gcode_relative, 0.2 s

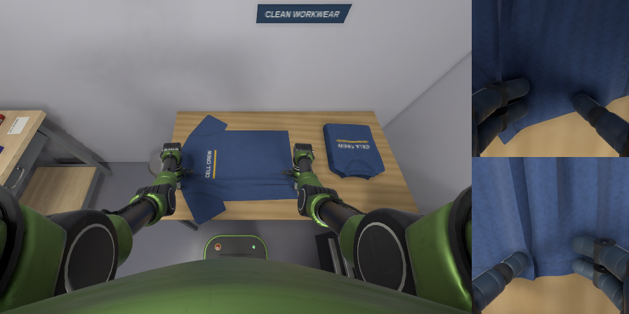R 461 -315 18, 0 -1 -100, 100 0 0, 40, tips 0 -29 145, 12 28 146, -12 28 146. L 464 297 18, 0 0 -100, -100 0 0, 40, tips 0 30 145, 12 -28 146, -12 -28 146. Base. Head 0 62. Camera 96 0 1003, 47 0 -88, 0 -100 0

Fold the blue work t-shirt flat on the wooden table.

T1 G91 G1 X0.5 Y-0.7 Z1.0 A0.0 B0.0 C0.0 S40.9
T1 M100 (thumb) 0.0 8.2 -1.1
T1 M100 (index) 0.0 -8.5 -0.7
T1 M100 (middle) 0.0 -8.1 -0.7
T2 G91 G1 X-0.2 Y0.0 Z0.5 A0.0 B0.0 C0.0 S41.6
T2 M100 (thumb) 0.0 -8.6 -1.0
T2 M100 (index) 0.0 8.4 -0.7
T2 M100 (middle) 0.0 8.3 -0.7
